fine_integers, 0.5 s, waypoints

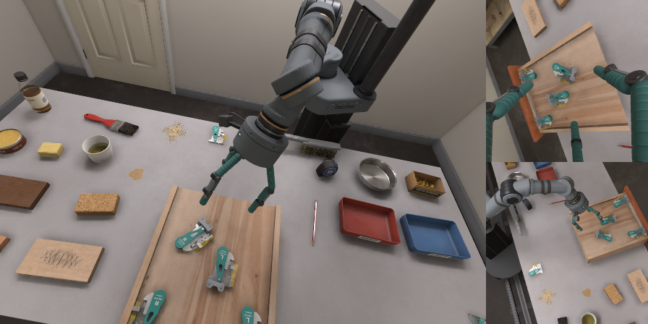R 559 525 233, 42 21 -88, -2 -97 -24, 128. Base. Camera 646 789 740, -24 -56 -79, -96 23 13
55944,52452,23340,-28423,1004,-6300,12800,0,0,0

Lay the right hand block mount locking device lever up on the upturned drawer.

done
